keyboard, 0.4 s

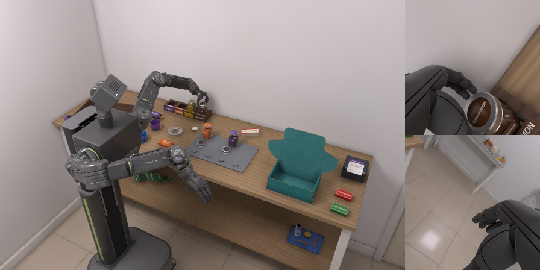R -33 1036 1017, 0 100 0, 87 0 -50, 81, tips 13 -10 103, 18 89 104, 3 90 105, -11 90 102, -24 88 86. L -27 1236 2057, -1 100 0, -70 -1 -71, 59, tips 12 -3 104, 20 -75 105, 5 -75 105, -8 -35 49, -18 -34 44. Base. Camera 1348, -1 59 81, 100 2 0

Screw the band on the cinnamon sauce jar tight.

L> f1 s1 q41 ring 0 1 5 little 1 2 2
